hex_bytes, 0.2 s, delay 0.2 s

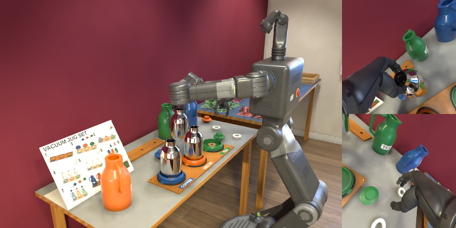R 326 647 1844, 0 100 0, -81 0 58, 55, tips 15 12 124, 24 82 125, 6 82 126, -10 40 66, -21 39 59. L 38 541 1638, -1 100 0, 73 1 -68, 42, tips 15 -17 124, 24 -74 125, 7 -73 125, -10 -43 56, -22 -42 51. Base. Camera 811, -1 33 94, 100 2 0

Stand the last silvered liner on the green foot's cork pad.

8008008008008008006BC80080080080080080080080080080080080080080080099B9637D98167F8875B8B800800800800800800800800800800800800800800800800800800
